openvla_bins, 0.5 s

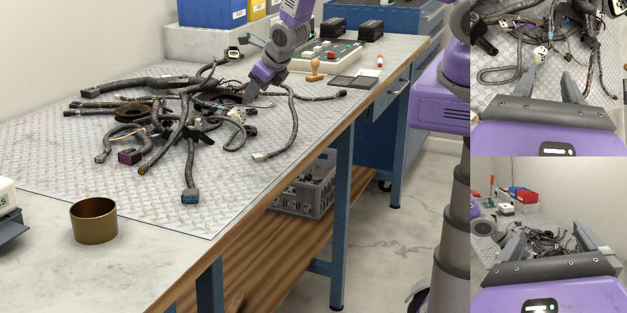R 198 -460 1452, -98 17 -14, -22 -71 67, 94. L 53 -167 1461, -31 49 81, 60 -56 57, 52. Camera 1404, -3 -92 -40

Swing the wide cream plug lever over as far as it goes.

128 128 128 128 128 128 255 123 140 148 126 125 119 140
